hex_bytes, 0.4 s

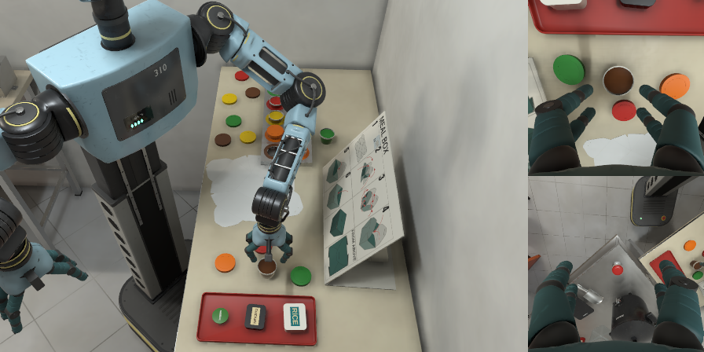R -393 762 365, 0 100 0, 66 0 75, 112, tips 19 -66 131, 19 66 131, -19 66 131, -19 -66 131. L 15 1060 625, 0 100 1, -100 0 4, 60, tips 19 38 131, 19 -38 131, -19 -38 131, -19 39 131. Base. Camera 1134, 0 76 64, 100 0 0

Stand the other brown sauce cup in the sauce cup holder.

8048057FE80080080000080080080080080080080080080080080080087482283580080080075A800800800800800800800800800800800800800800800
